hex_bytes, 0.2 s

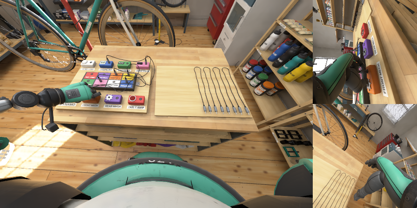R 327 42 436, 0 100 0, 5 0 100, 96, tips 15 -12 123, 21 106 124, 4 106 125, -13 107 122, -28 104 102. L -314 420 300, -11 81 58, -95 8 -29, 0, tips 15 -37 105, 18 -58 110, 7 -45 62, -10 -43 56, -22 -42 51. Base. Head 3 53. Camera 472, -1 86 51, 100 1 0

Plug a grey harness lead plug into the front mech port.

8008008008008008000008008008008008008008008008008008008008008008007CB7F37E9800800800FE77DF8F78B57C26F78B780080682D801814839803812829800800800800800
